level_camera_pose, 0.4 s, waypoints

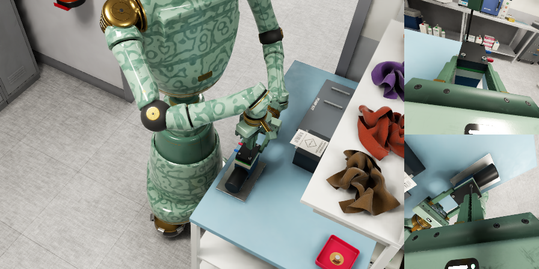R 166 1105 869, 1 100 0, -73 1 -68, 3. L 185 1196 935, -47 19 -86, -88 1 48, 56. Base. Camera 1296, 1 77 63, 100 -1 0
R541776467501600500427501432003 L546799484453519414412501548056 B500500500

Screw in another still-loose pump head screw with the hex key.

R542777467501600500402501521000 L546799484453519414412501548045
